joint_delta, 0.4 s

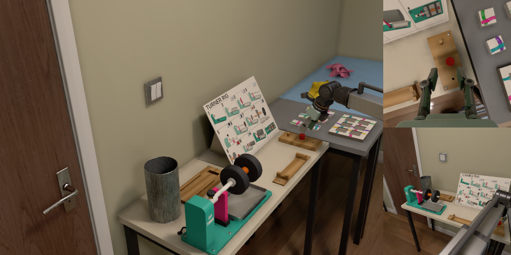R joints 17 92 158 158 1 -67 -1, 885 -253 90, 41 -11 -91, -28 -96 0, 43. Torso joints 583. Camera 295 1297 915, 56 -70 -45, -79 -61 -5

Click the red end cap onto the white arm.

R506488504505501513494500
